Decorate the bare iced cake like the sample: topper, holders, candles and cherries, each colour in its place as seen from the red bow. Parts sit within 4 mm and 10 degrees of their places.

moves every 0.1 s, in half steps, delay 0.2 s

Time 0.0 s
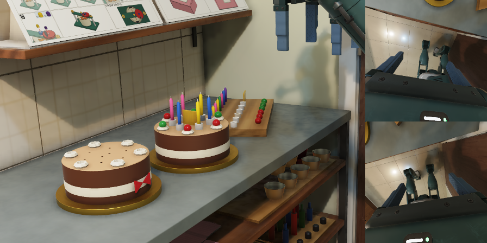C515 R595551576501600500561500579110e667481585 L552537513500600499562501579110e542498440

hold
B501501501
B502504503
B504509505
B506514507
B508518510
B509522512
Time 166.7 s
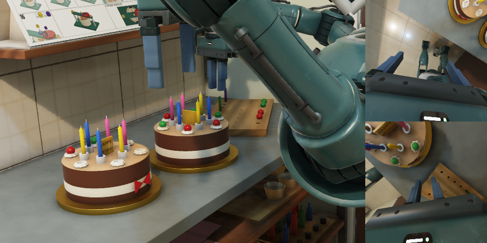C515 R518573589496600497440500580025e592539591 L492537447501600499539500592110e501498374

R572550564503486496500
R569548563503488496500
R566546560503490496500
R549536546504492498500
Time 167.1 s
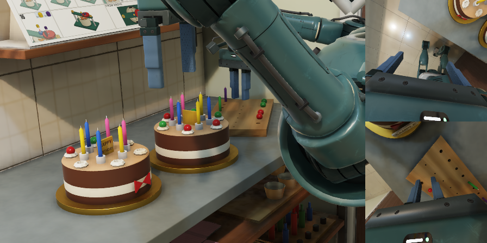C515 R534584603498600498431500573025e607546590 L492537447501600499539500592110e501498374

R532522531502494499500
R516510517
R507504505
R503502501
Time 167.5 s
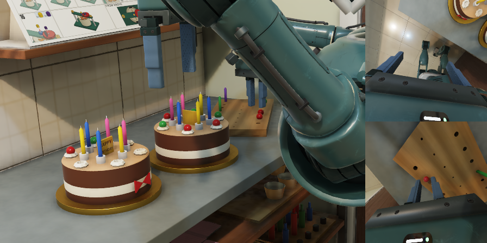C515 R545592613500600500427500568025e615550588 L492537447501600499539500592110e501498374

R500500500
hold
hold
R500514500
R500528500
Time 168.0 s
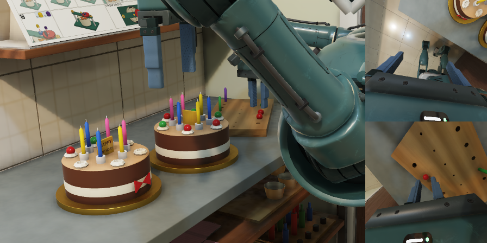C515 R546592614500600500427500568025e615550588 L492537447501600499539501592110e501498374

R501534502
R501530502
R500520500
R500506500
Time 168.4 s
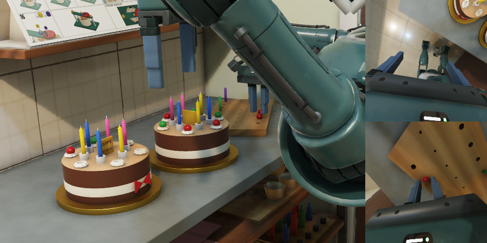C515 R546597614500600500427500568025e616551588 L492537447500600499539501592110e501498374

hold
R500500500500500500497
R500500500500500500496
hold
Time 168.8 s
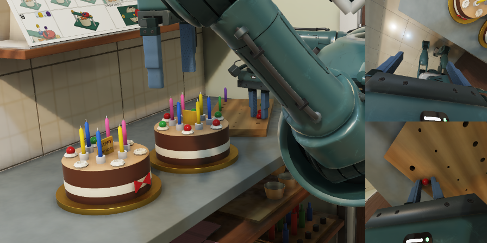C515 R546599614500600500427500568025e616551588 L492537447500600499539501592110e501498374

R500500500500500500497
hold
R500502500500500500497
hold
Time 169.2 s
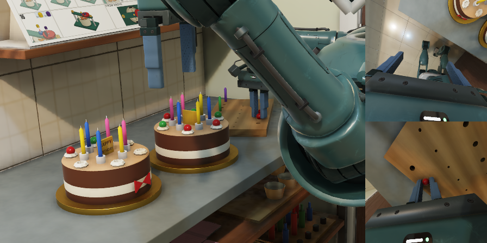C515 R546599614500600500427500568018e616551588 L492537447500600499539501592110e501498374

hold
hold
R500500500500500500497
R500500500500500500496
R500500500500500500508
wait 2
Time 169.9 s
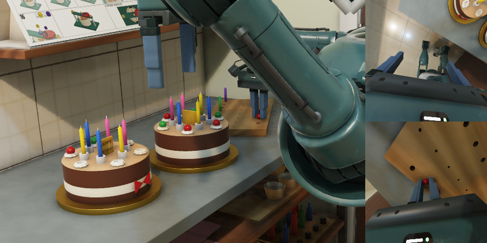C515 R546600614500600500427500568016e616551588 L492537447500600499539501592110e501498374

hold
R497482499
R493462495
R475440482
R455428467
R442426451
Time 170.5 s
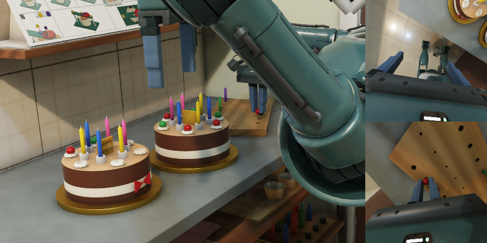C515 R545594613500600500427500568016e615550588 L492537447500600499539501592110e501498374

R436430443e442466510
R431436439500500500500e438460508
R430442435
R429448431
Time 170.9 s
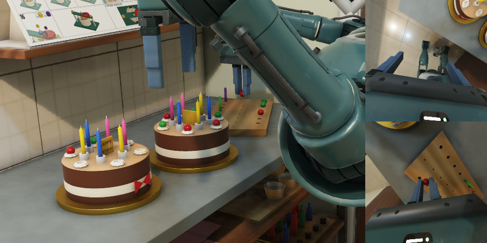C515 R532578602500600500427500568016e605545591 L492537447500600499539501592110e501498374

R430452428
R431458426
R429462422e426458485
R427468419
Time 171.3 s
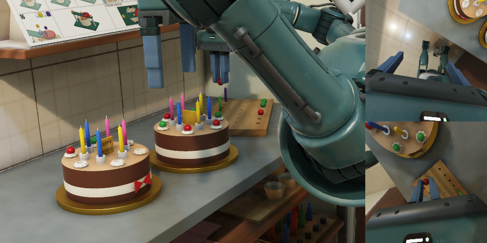C515 R517567587500600500427500568016e590537591 L492537447500600499539501592110e501498375

R429474418
R431482417
R432488414e426472467
R433496411e428474461
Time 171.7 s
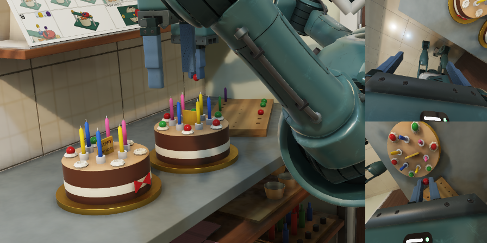C515 R501561569500600500427500568016e573529587 L492537447500600499539501592110e501498375

R433504411
R434516413
R434524415
R436534418e433500450
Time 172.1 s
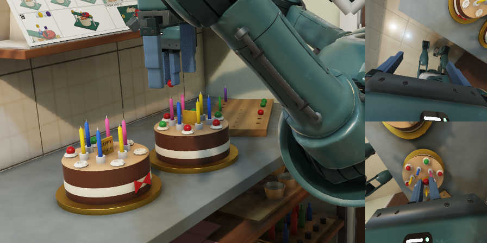C515 R486560550501600500427500568016e556524578 L492537447500600499539501592110e501498374

R436544423
R437554429
R442558438
R456548455
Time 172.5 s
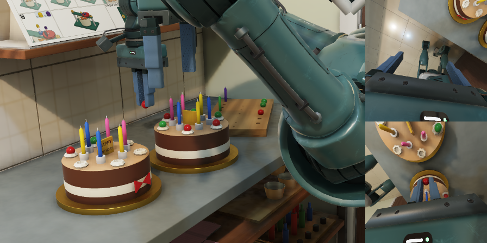C515 R472569533501600500427500568016e540524567 L492537447500600499539501592110e501498375

R471534475
R485518488
R494508497
hold
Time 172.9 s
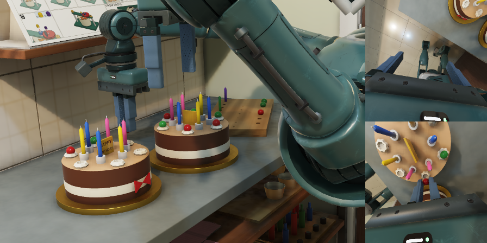C515 R463578524500600500427500568016e530529559 L492537447500600499539501592110e501498375

R500500500
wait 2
R502510499
R502520499
R502524499
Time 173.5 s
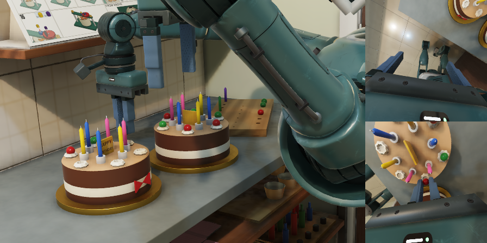C515 R463579524500600500427500568016e529530558 L492537447500600499539501592110e501498374

R500520500e501502502
R500510500
hold
hold
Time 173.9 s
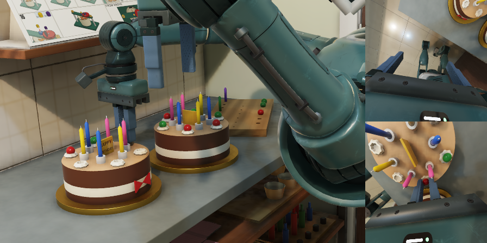C515 R463583524500600500427500568016e529531559 L492537447501600499539501592110e501498374

hold
R500502500500500500510
hold
R500500500
hold
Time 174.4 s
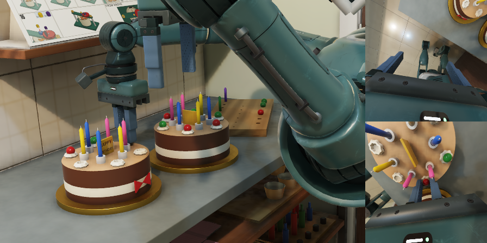C515 R463583524500600500427500568024e529531559 L492537447500600499539501592110e501498374

R500490500
R501472502
R511452512
R527436533
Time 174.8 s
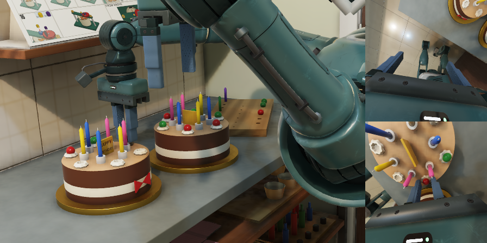C515 R463582524500600500427500568026e530531559 L492537447501600499539501592110e501498374

R543434552
R555444566498500501500e559474552
R562456574e569482558
R564466579498500501500e574492558
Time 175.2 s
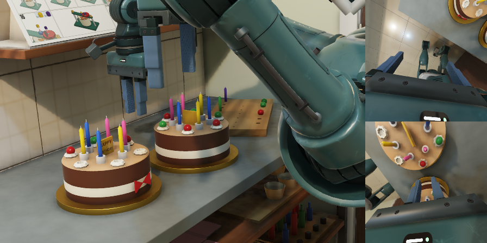C515 R470569532500600500427500568026e535526563 L492537447501600499539500592110e501498374

R565476581498500501500
R567484580496500502500
R568490582
R568496582498500501500
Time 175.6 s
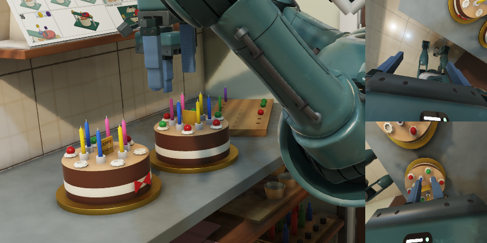C515 R484562549498600498427500568026e551524576 L492537447501600499539500592110e501498374

R568502582496500502500e583518537
R568508582
R568514582499500503500
R568522582497500504500
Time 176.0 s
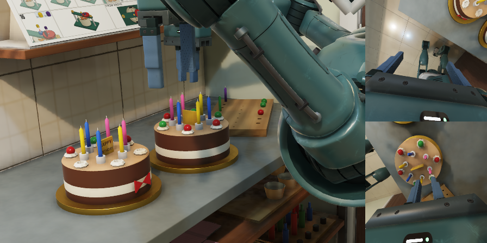C515 R500561567496600495427500568026e569528586 L492537447501600499539500592110e501498374

R567526580496500502500
R566528578496500502500
R564532577
R564538577498500501500
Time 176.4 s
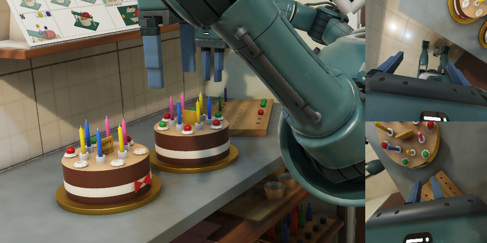C515 R514566584494600493427500568026e587536591 L492537447501600499539500592110e501498374

R564542577498500501500
R563544575499500503500
R562546574499500503500
R561548572498500501500
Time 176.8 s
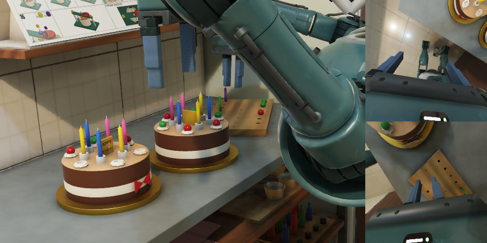C515 R529575601492599492427500568026e601543591 L492537447501600499539500592110e501498374

R560550570498500501500
R557552569
R549546558
R533534541
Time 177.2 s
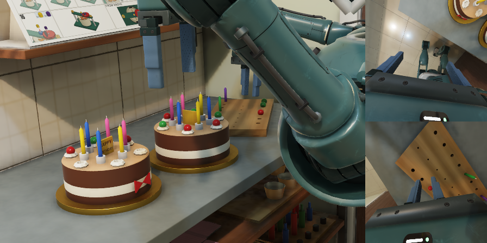C515 R542585616491599490427500568026e611548589 L492537447501600499539500592110e501498374

R519518524
R508508511
hold
R500500500
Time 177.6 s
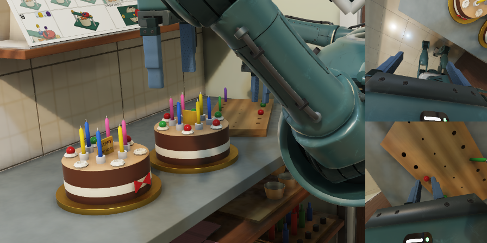C515 R549592624491599490427500568026e615550588 L492537447500600499539500592110e501498374

hold
hold
R499516498
R499530498
R499536498
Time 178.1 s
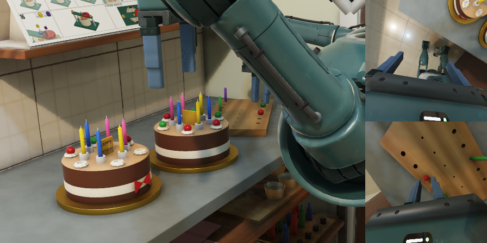C515 R549592625491599490427500568026e615550588 L492537447500600499539501592110e501498374

R499532498498500501500
R499518498
hold
hold
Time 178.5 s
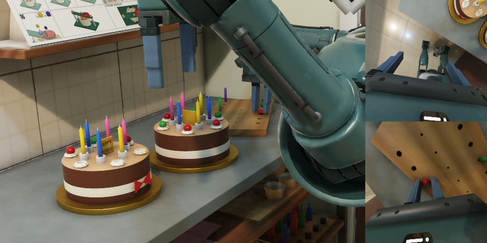C515 R548599624491599490427500568026e615551588 L492537447500600499539501592110e501498374

R499500498500500500497
R498500501500500500496
R498502501
R500502500500500500497
hold
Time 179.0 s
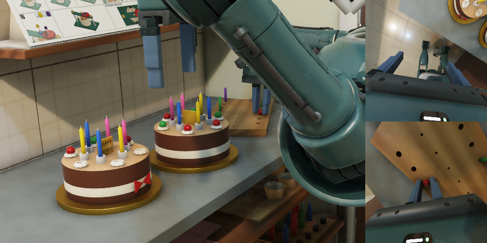C515 R548599624490599490427500568022e615551588 L492537447500600499539501592110e501498374

R500500500500500500497
hold
hold
R500500500500500500497
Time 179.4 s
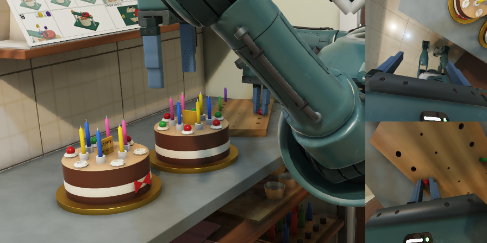C515 R548600624490599490427500568017e615551588 L492537447500600499539501592110e501498374

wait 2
R499484498
R494468494
R479452477
R463444461
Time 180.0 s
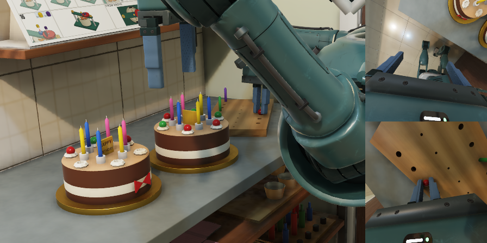C515 R548599624490599489427500568016e615551588 L492537447500600499539501592110e501498374

R450440445
R442442433
R437446429
R437448427
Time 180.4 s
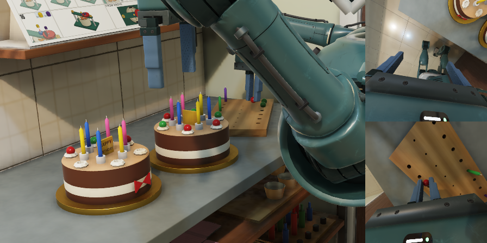C515 R541587616490599490427500568016e612549589 L492537447500600499539501592110e501498374

R437452425
R437456425e448472505
R436458423e443472503
R436458421e435474501
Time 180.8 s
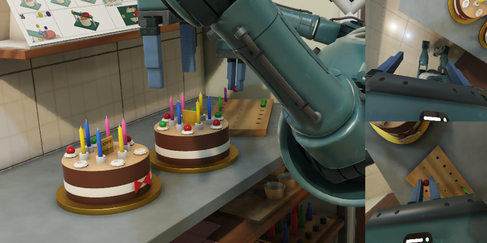C515 R527576600491599490427500568016e602546591 L492537447500600499539501592110e501498374

R436462421e433472497
R436464421e433470493
R436468418e428470488
R435470417e425470483
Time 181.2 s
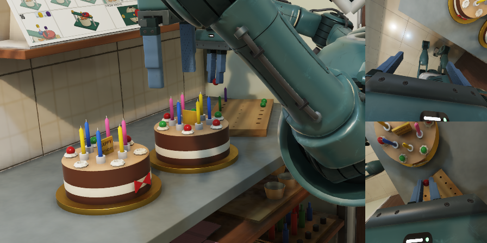C515 R513567583491599490427500568016e588539591 L492537447500600499539501592110e501498374

R435470417
R435474417
R435476417
R434480415
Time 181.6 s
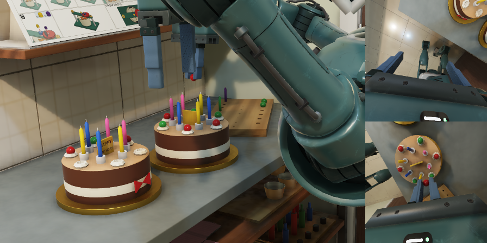C515 R499560565491599490427500568016e572533588 L492537447500600499539501592110e501498374

R436482414e426470453
R436484414e430470449
R436488414e429476443
R436492414e431482439
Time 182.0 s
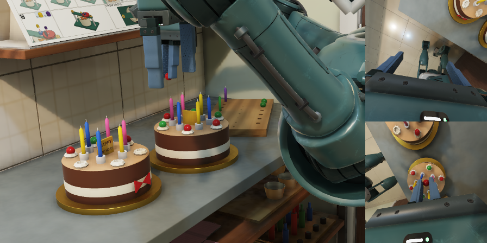C515 R485555547491599490427500568016e555527579 L492537447500600499539501592110e501498375

R435496412
R437498411
R437504411
R436510414
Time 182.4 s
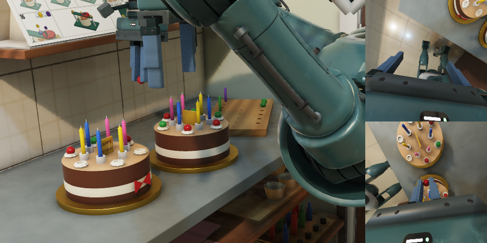C515 R471553528491599490427500568016e539523565 L492537447500600499539501592110e501498375

R436520414e449500412
R439528415
R442540420
R446556429
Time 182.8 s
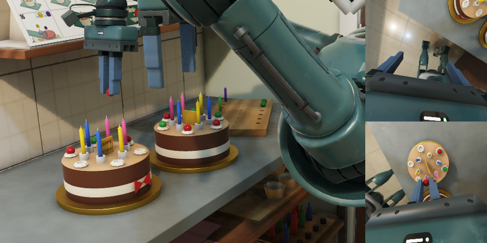C515 R457555509491599490427500568016e526522547 L492537447500600499539501592110e501498375

R456574451
R470584473
R486572494
R496548505
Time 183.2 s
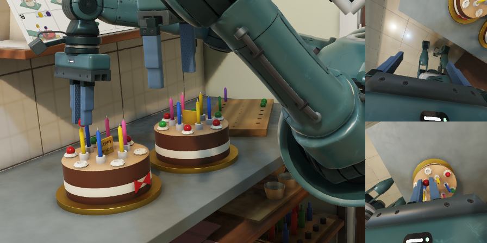C515 R445567494491599490427500568016e517529529 L492537447500600499539501592110e501498375

R499524507e499506512
R499510503e503498505
hold
hold
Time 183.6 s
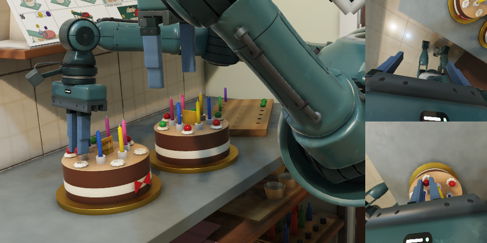C515 R443579493490599490427500568016e516534530 L492537447500600499539501592110e501498374

R501500502
hold
hold
R500508500
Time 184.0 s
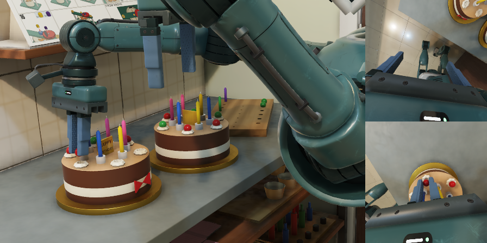C515 R443579493490599490427500568016e516534531 L492537447501600499539501592110e501498374

R499518503
R499520503
R498518501
R500510500
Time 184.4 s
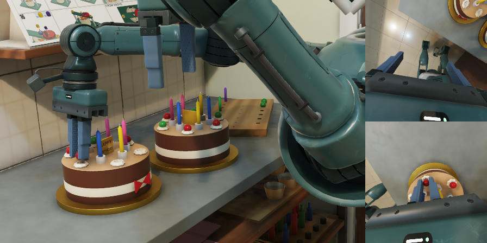C515 R443581494490599490427500568016e516535531 L492537447500600499539501592110e501498374

hold
hold
R500500500500502500510
hold
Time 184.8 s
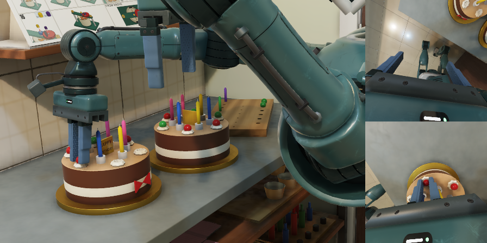C515 R443583494490599490427500568016e516536532 L492537447500600499539501592110e501498374

hold
hold
R500490500
R500472500
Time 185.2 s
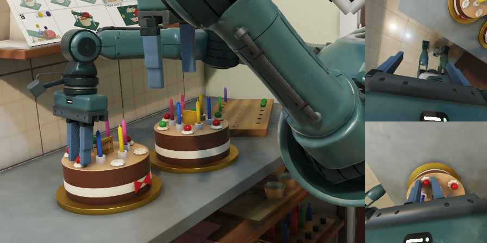C515 R443583494490599490427500569026e516536532 L492537447500600499539501592110e501498374

R509444500
R522418504
R541412517e521448532
R557420531
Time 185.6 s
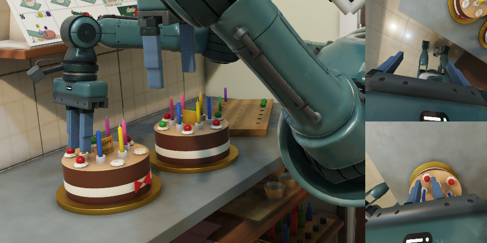C515 R445575494490599490427500569026e516533531 L492537447501600499539501592110e501498374

R570438547
R579454560
R581470568e557484594
R582482574501502497500e563490589
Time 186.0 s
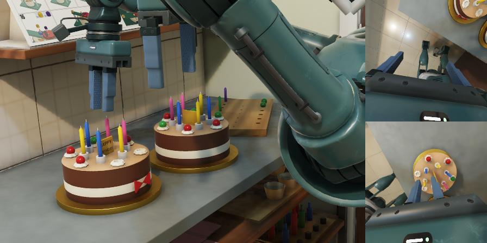C515 R457559502490599490427499569026e523524543 L492537447501600499539500592110e501498374

R580494578501506497500e565498583
R578500579501512497500e569506579
R576504580501514497500e572510573
R575508582501516497500e577514568
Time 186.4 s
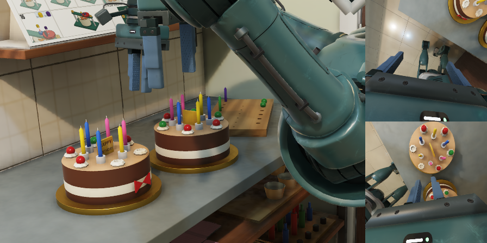C515 R475555518490599491430499571026e537522563 L492537447501600499539500592110e501498374

R573512586503518496500e577516561
R571516587503520496500e581520554
R568518586501520497500e582524547
R567518584500520496500e583526542
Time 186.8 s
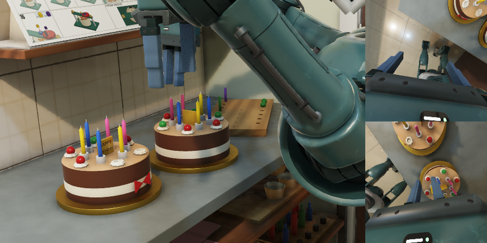C515 R491557535490599493439499579026e554524578 L492537447501600499539500592110e501498374

R566520585502522495500e581526534
R565522588503524496500
R563524589503524496500
R562526587503522496500
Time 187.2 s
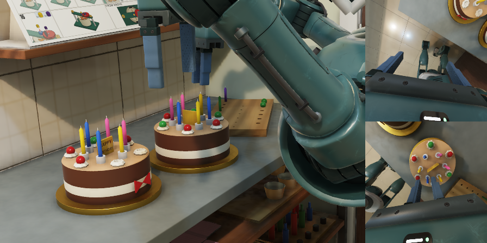C515 R506561554491600495453500588026e572530587 L492537447501600499539500592110e501498374

R560526588503522496500
R558526589500524496500
R557528590500524496500
R555530591503524496500
